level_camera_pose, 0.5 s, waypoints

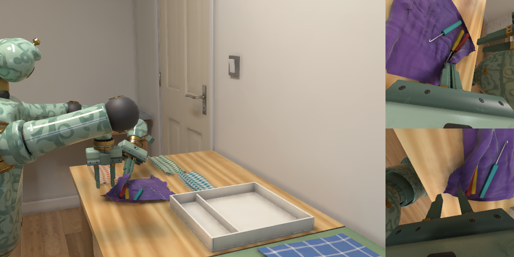R -292 461 1278, -1 100 1, 95 0 30, 36. L -245 481 1426, -10 67 -74, -73 -56 -40, 2. Base. Camera 521, 0 21 98, 100 1 0
R427615569499600501595500530036 L439620606490567426427444460002 B500500500

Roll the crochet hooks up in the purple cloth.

R424623569500600500597500523036 L439620606490567426427444460004
